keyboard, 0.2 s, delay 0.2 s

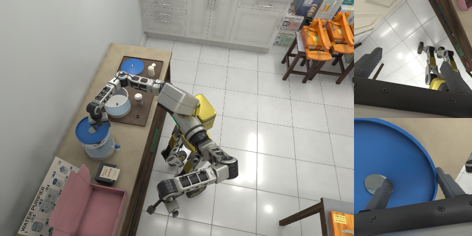R -463 1345 777, 0 100 0, 96 -1 29, 79. L -25 1083 245, 0 100 0, -49 0 87, 110. Base. Camera 1591, 1 85 53, 100 -1 0

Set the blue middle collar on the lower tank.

R> s1 x10
